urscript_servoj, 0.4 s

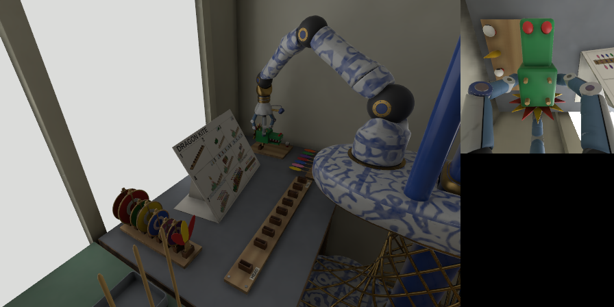R joints 12 50 -9 83 9 48 -91, 578 -164 126, -1 0 -100, 39 92 0, 59, tips 0 -39 146, 33 20 147, -30 17 146. Torso joints 571. Base. Camera -22 799 592, 58 -67 -46, -77 -63 -4
servoj([0.2037, 0.8795, -0.1576, 1.4407, 0.1599, 0.8382, -1.5826])
rq_move(149)
set_thumb([0.000, -0.039, 0.146])
set_index([0.033, 0.020, 0.147])
set_middle([-0.030, 0.017, 0.146])
set_torso([0.571])
set_base([0.000, 0.000, 0.0000])

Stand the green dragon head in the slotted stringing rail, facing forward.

servoj([0.0706, 0.6711, -0.1727, 1.8220, 0.1743, 0.6740, -1.4254])
rq_move(176)
set_thumb([0.000, -0.027, 0.144])
set_index([0.021, 0.008, 0.142])
set_middle([-0.020, 0.011, 0.143])
